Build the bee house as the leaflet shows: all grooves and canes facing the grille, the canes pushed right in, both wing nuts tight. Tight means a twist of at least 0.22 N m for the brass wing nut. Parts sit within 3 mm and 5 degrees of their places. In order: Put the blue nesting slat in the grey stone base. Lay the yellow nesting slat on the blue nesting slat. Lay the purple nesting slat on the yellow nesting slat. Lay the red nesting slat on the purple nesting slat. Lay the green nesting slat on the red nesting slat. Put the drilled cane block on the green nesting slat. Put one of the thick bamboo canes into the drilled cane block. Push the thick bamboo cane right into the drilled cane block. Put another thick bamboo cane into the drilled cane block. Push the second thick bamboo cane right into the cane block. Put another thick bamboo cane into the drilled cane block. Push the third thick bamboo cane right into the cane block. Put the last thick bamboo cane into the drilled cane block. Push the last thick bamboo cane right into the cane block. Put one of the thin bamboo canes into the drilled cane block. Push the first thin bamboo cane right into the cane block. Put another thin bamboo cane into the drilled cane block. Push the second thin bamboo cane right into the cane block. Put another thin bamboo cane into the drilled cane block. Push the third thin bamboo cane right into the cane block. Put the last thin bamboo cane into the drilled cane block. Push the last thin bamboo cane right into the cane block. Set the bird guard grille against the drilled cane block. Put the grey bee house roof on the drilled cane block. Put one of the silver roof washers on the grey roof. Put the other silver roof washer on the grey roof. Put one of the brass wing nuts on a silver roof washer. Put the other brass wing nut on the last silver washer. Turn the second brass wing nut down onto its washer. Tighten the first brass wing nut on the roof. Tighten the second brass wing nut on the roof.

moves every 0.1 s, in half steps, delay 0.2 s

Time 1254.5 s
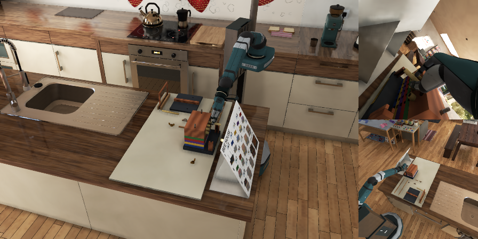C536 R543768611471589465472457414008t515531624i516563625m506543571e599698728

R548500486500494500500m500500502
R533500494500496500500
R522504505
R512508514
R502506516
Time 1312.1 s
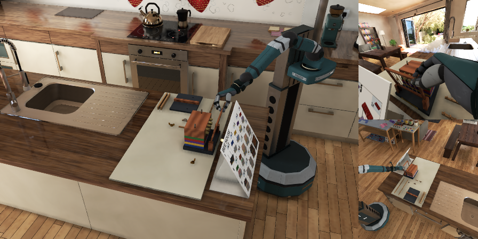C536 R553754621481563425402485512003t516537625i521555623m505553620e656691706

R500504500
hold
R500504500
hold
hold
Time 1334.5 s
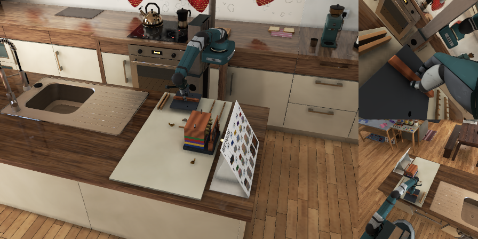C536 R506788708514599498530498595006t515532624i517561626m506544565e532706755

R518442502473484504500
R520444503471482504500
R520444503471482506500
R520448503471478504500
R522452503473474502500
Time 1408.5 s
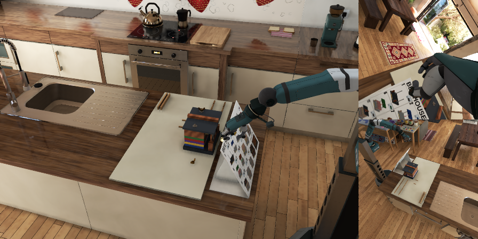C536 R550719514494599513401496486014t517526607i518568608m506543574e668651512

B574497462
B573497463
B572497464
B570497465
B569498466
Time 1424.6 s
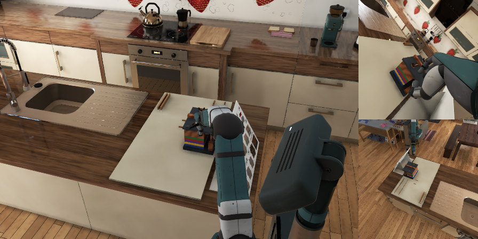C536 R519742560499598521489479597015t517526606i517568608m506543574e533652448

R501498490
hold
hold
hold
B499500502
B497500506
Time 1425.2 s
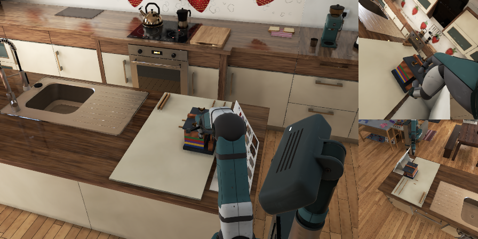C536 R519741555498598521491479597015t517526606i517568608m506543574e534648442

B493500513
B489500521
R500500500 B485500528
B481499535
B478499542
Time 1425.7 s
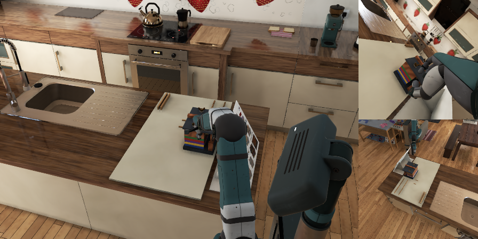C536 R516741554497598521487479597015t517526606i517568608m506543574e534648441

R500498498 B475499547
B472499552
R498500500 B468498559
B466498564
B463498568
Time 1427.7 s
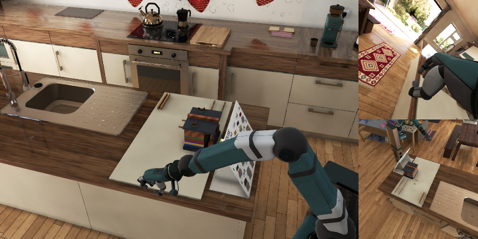C536 R467741464480598508410479537015t517526606i517568608m506543574e574648424

R498500500 B467497561
B469498556
B472498550
B476498545
B480498538
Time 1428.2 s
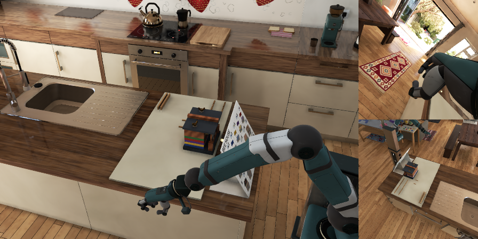C536 R471741439479598503403479514015t517526606i517568608m506543574e585648427

R500502500 B483499531
B486499524
B490499518
B494499512
R498500500 B497499506
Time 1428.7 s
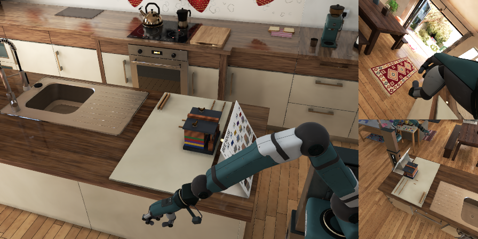C536 R476741426479598500402479500015t517526606i517568608m506543574e590648429

B492499503
B480499502
B466499499
B454500493
B445500492
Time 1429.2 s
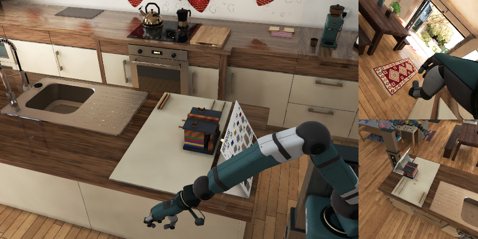C536 R478741425479598500402479497015t517526606i517568608m506543574e592648433

B440500493
B440501493
B443501492
B450501494
B461501496
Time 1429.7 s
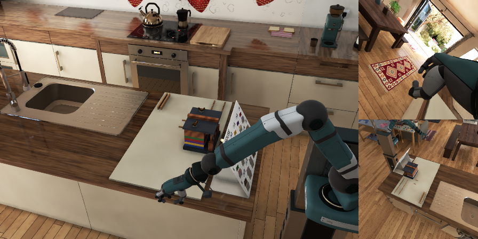C536 R486741454479598499402479497015t517526606i517568608m506543574e600648461

B474501496
B488501497
hold
B500501502
B498501503
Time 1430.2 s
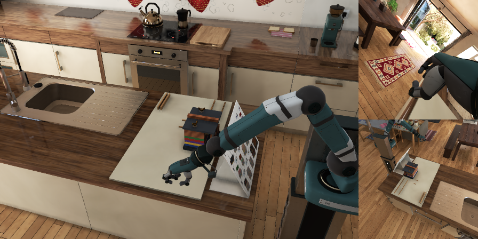C536 R491741474479598499402479499015t517526606i517568608m506543574e605648479

B497501502
B496501502
B495501501
B494501501
B494501500
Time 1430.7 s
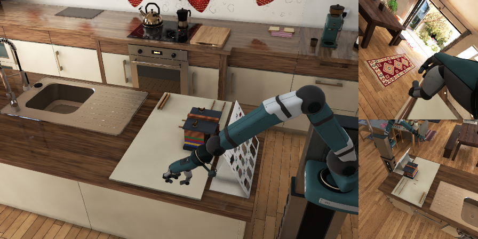C536 R491741475479598500402479499015t517526606i517568608m506543574e605648480

B493501500
B492501500
B491501501
B491501501
B490501501
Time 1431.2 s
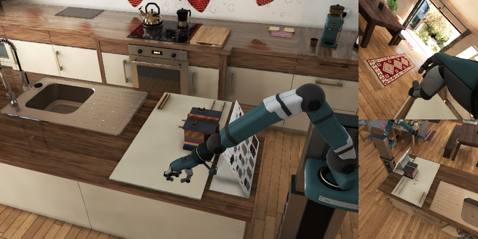C536 R492741478479598500402479499015t517526606i517568608m506543574e606648483

B490501501
B490501501
B489501501
B489501501
B489501501
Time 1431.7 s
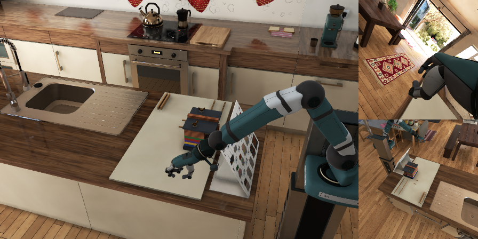C536 R494741483479598500402479499015t517526606i517568608m506543574e608648488

B489501501
B489501501
B490501501
B490501501
B490501500
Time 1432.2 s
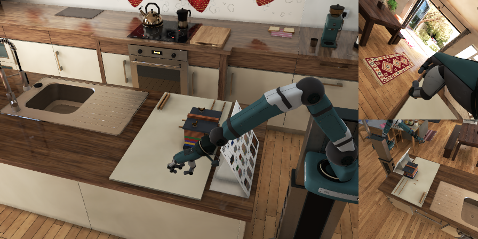C536 R496741489479598500402479499015t517526606i517568608m506543574e609648494

B490501500
B491501501
B491501501
B492501501
B493501500
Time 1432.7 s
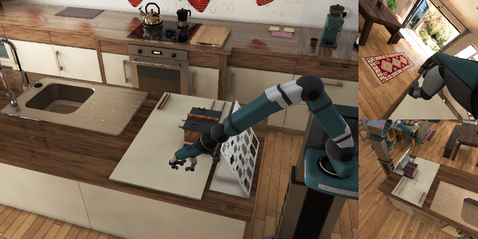C536 R497741494479598500402479499015t517526606i517568608m506543574e611648499

B493501500
B494501500
B495501501
B496501500
B497501499
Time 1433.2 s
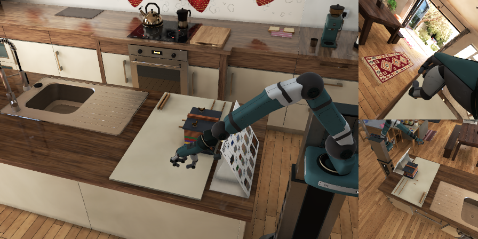C536 R498741497479598500402479499015t517526606i517568608m506543574e612648503

B498501499
hold
hold
hold
B500500500
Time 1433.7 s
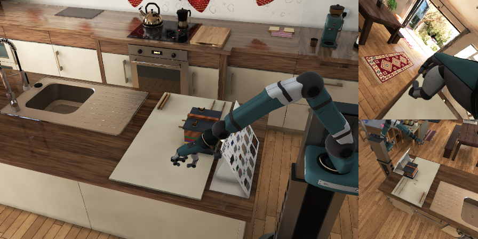C536 R499741498479598500402479498015t517526606i517568608m506543574e613648504

hold
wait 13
B500500498
B500500490
B500500477
R500500502 B500500464
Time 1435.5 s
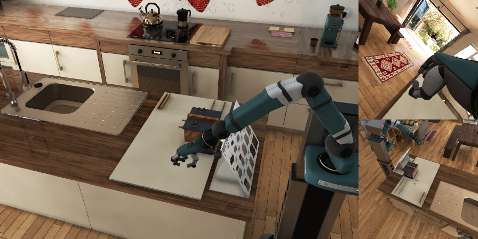C536 R499741499479598500402479499015t517526606i517568608m506543574e613648504

R500500500500500500500 B498500447
R500500502 B495500432
B491499417
R500500514 B492498415
B500498423
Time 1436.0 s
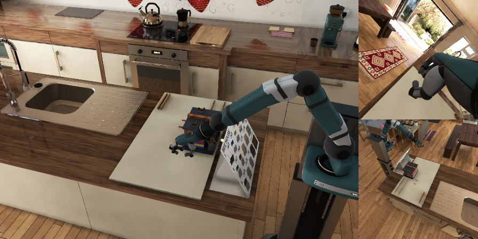C536 R497741523479598504403479514015t517526606i517568608m506543574e611648509

R498500488 B504498423
B506499426
B505499430
B503499436
B502499446
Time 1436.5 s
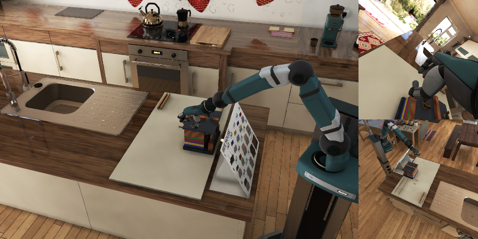C536 R507741573481598509411479541015t517526606i517568608m506543574e612648527

R501500496 B501499457
R500500498 B500499469
B500499481
hold
R498500498
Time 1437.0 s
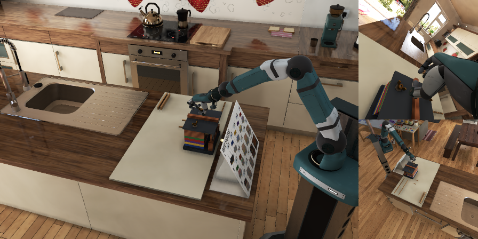C536 R518741599483598512420479556015t517526606i517568608m506543574e613648536

R498500498
hold
hold
R500500498 B500500499
R497500496 B500500498
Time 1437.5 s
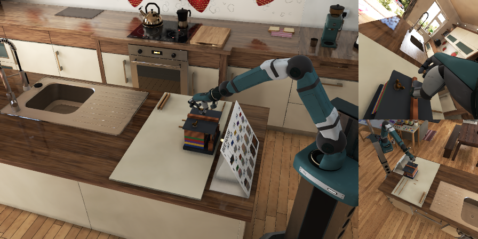C536 R518741599483598512420479556015t517526606i517568608m506543574e613648537

R497500494500498500500 B500500496
R495500491 B500500493
R495500489500498500500 B500500490
R494500487500498500500 B500500488
R490500483500496500500 B500500486
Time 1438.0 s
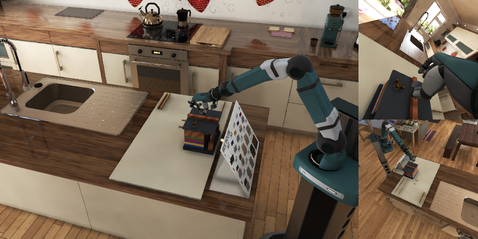C536 R518741599483598512420479556015t517526606i517568608m506543574e614648537

R487498478500496500500 B500500484
R485498474500496500500 B500500483
R484500470500494500500 B500500481
R480500467500494500500 B500500479
R479500463500492500500 B500500478
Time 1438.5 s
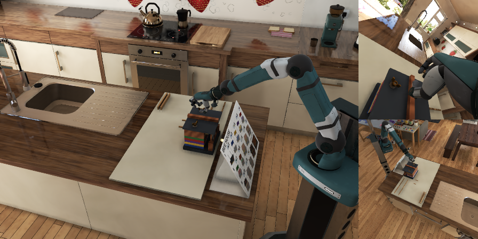C536 R520741602483598512421479558015t517526606i517568608m506543574e614648538

R477500459500492500500 B500500478
R476500456500492500500 B500500477
R474500454500492500500 B500500476
R474500454500492500500 B500500476
R474500452500490500500 B500500477
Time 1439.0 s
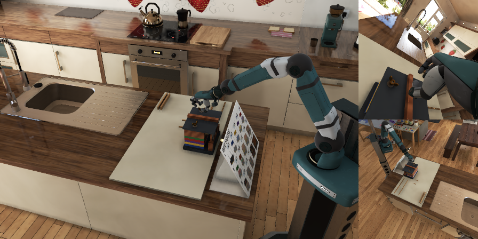C536 R521741604483598513422479558015t517526606i517568608m506543574e614648539

R472500452500490500500 B500500477
R472500452500490500500 B499500477
R474500454498492500500 B499500478
R474500454498492500500 B500500479
R474500454500492500500 B500500481
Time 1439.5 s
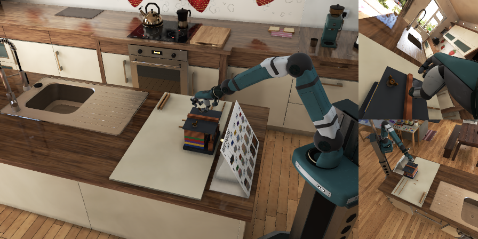C536 R521741604483598513422479558015t517526606i517568608m506543574e614647540

R474500456500492500500 B500500483
R477500461500492500500 B500500485
R481500465500492500500 B500500486
R480500467500494500500 B500500488
R484498470500494502500 B500500491
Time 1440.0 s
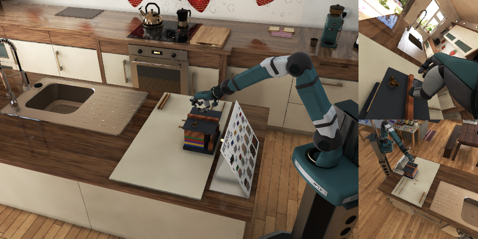C536 R520741603483598512421479558015t517526606i517568608m506543574e614647540

R485500474 B500500494
R489500478500496500500 B500500496
R490500485
R493500489500498500500
R495500491500498500500
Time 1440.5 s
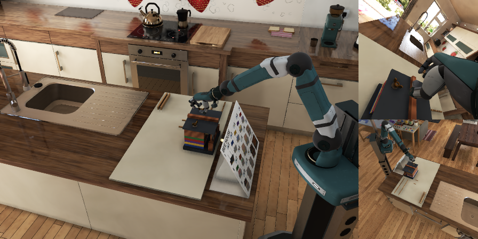C536 R519741600482598512420479556015t517526606i517568608m506543574e614646540

R497498494
R497498496
R498500498
hold
hold
